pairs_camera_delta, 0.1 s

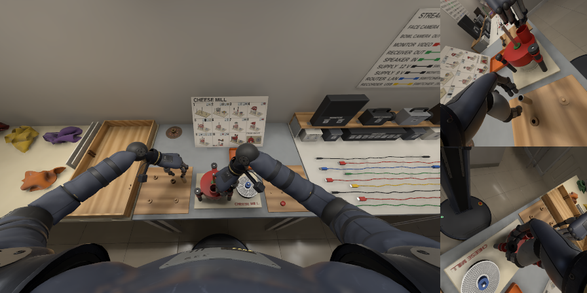R 40 178 633, 21 48 85, -88 47 -4, 21, tips 15 28 124, 24 63 125, 6 65 125, -10 43 56, -22 42 51. L -202 128 724, 0 58 81, -98 15 -11, 29, tips 15 -24 124, 24 -69 125, 7 -69 125, -10 -40 66, -21 -39 60. Base. Head 0 54. Camera 1625, 0 -58 -81

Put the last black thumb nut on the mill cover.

R: position x=+0 y=+0 z=+0 rotation rx=-0.5 ry=+0.2 rz=-0.1 grip=-15 thumb thumb_x=+1 thumb_y=+15 thumb_z=-4 index index_x=-1 index_y=-8 index_z=-2 middle middle_x=+0 middle_y=-6 middle_z=-2 ring ring_x=+0 ring_y=-1 ring_z=+0 little little_x=+0 little_y=+0 little_z=+0 | L: position x=+0 y=+0 z=+0 grip=+1 thumb thumb_x=+0 thumb_y=+0 thumb_z=+0 index index_x=+0 index_y=+0 index_z=+0 middle middle_x=+0 middle_y=+0 middle_z=+0 ring ring_x=+0 ring_y=+0 ring_z=+1 little little_x=+1 little_y=+0 little_z=+0 | base forward=+0 left=+0 turn_left=+0.0
